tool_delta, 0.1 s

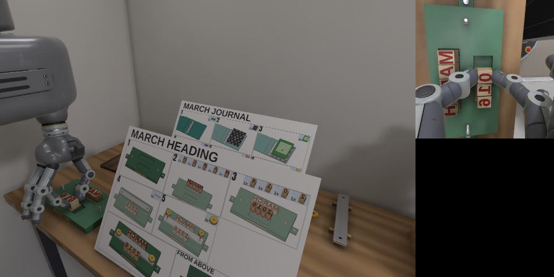R -368 414 499, 14 96 -25, -54 -14 -83, 17, tips 0 -21 175, 30 95 176, 0 19 178, -30 95 176. Base. Camera 1265, 1 42 91, 100 -2 0

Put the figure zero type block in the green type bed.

R498499504500500500485t500508497i500500500m500487496r500500500 B500500500
